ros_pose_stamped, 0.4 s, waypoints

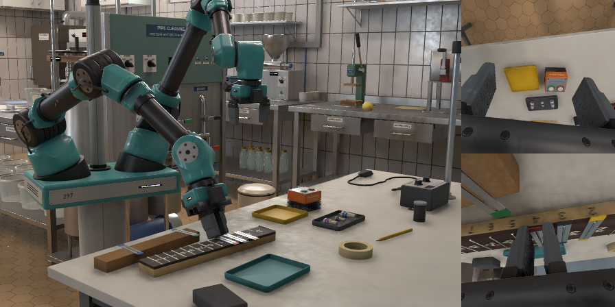R 862 -22 40, 46 9 -88, -19 98 0, 14. L 535 277 247, 0 0 -100, 0 100 0, 94. Camera 1940 -651 438, -84 52 -17, 52 85 1
right_pose: {position: {x: 0.8622, y: -0.0223, z: 0.0404}, orientation: {x: -0.094, y: 0.965, z: 0.023, w: 0.243}}
right_gripper: {position: 0.0144}
left_pose: {position: {x: 0.5349, y: 0.2772, z: 0.2466}, orientation: {x: 0.000, y: 1.000, z: 0.000, w: 0.000}}
left_gripper: {position: 0.0940}

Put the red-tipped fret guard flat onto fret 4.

right_pose: {position: {x: 0.8622, y: -0.0223, z: 0.0368}, orientation: {x: -0.094, y: 0.965, z: 0.023, w: 0.243}}
right_gripper: {position: 0.0294}
